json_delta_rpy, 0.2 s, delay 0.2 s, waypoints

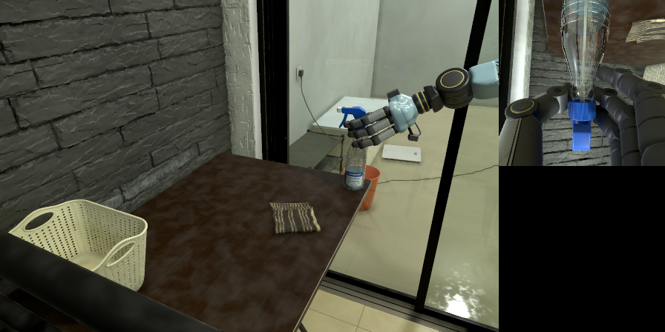R 869 -466 916, 86 21 -47, -24 97 0, 13, tips 0 -20 175, 30 28 178, 0 16 178, -30 9 178. Camera 632 565 1299, 46 -78 -43, -87 -49 -5

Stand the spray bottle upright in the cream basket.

{"arm": {"position": {"x": 0.0, "y": -0.2, "z": 0.1}, "rotation": {"roll": -0.1, "pitch": 0.0, "yaw": 0.0}, "grip": 0.00, "thumb": {"thumb_x": 0.0, "thumb_y": 12.1, "thumb_z": -4.9}, "index": {"index_x": 0.0, "index_y": -12.0, "index_z": -3.0}, "middle": {"middle_x": 0.0, "middle_y": -6.7, "middle_z": -2.6}, "ring": {"ring_x": 0.0, "ring_y": -4.0, "ring_z": -1.9}}}
